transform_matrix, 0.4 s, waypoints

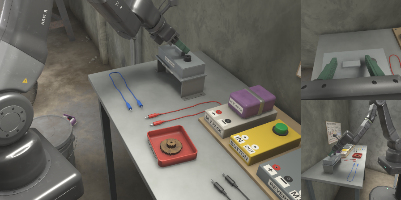R 688 14 147, 68 -24 -70, -34 -94 0, 68. Base. Camera -48 -582 593, 57 57 -59, 71 -70 1
matrix: 0.656 -0.337 0.675 0.688 -0.237 -0.942 -0.240 0.014 0.717 -0.002 -0.698 0.147; gripper: 0.068
base: 0.000 0.000 0.000

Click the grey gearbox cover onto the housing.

matrix: 0.674 -0.335 0.658 0.638 -0.242 -0.942 -0.232 0.032 0.698 -0.002 -0.717 0.196; gripper: 0.090
